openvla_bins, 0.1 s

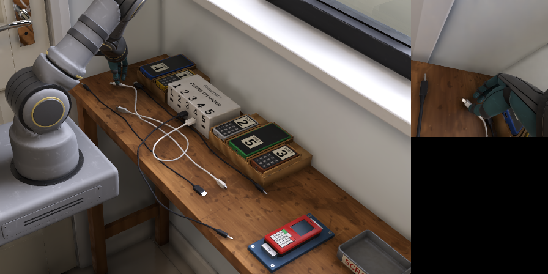R -243 -165 1643, -5 80 60, 19 -58 79, 13, tips 12 25 105, 18 51 105, 4 51 105. Base. Camera 1689, 5 -80 -60

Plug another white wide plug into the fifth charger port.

128 129 128 128 128 128 49 128 128 128 128 128 128 128 128 128 128 128 128
